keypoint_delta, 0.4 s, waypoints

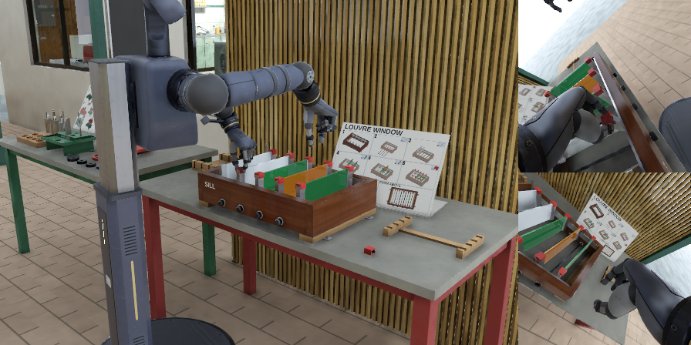R 161 353 1520, 0 100 0, 64 0 77, 20, tips 15 22 124, 15 71 125, 7 44 74, -10 41 65, -21 39 59. L -69 518 1816, -2 100 -2, -74 0 68, 8, tips 15 -30 124, 15 -61 125, 7 -45 63, -10 -43 56, -22 -42 51. Base. Camera 683, 0 28 96, 100 1 0

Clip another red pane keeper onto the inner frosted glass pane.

R499500500503499504498499497t500500500m500499499r500500500l500501500 L499496500497500503504500497t500502500i500498500m500500500r500500500l501501500 B500500500
